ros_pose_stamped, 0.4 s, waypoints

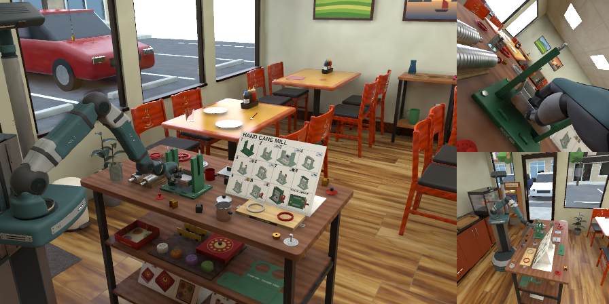R 340 603 65, 28 32 -91, 26 88 39, 0, tips 15 42 124, 23 55 125, 7 55 125. Base. Camera 944 -1055 878, -20 91 -36, 98 20 -2
pose: {position: {x: 0.3405, y: 0.6030, z: 0.0648}, orientation: {x: 0.158, y: 0.964, z: 0.184, w: 0.113}}
gripper: {position: 0.0000}
thumb: {thumb_x: 0.0150, thumb_y: 0.0417, thumb_z: 0.1243}
index: {index_x: 0.0234, index_y: 0.0549, index_z: 0.1251}
middle: {middle_x: 0.0073, middle_y: 0.0549, middle_z: 0.1250}
base: {forward: 0.0000, left: 0.0000, turn_left: 0.000}

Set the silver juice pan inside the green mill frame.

pose: {position: {x: 0.3398, y: 0.6031, z: 0.0475}, orientation: {x: 0.158, y: 0.963, z: 0.185, w: 0.114}}
thumb: {thumb_x: 0.0180, thumb_y: 0.0627, thumb_z: 0.1153}
index: {index_x: 0.0214, index_y: 0.0459, index_z: 0.1211}
middle: {middle_x: 0.0049, middle_y: 0.0434, middle_z: 0.1186}
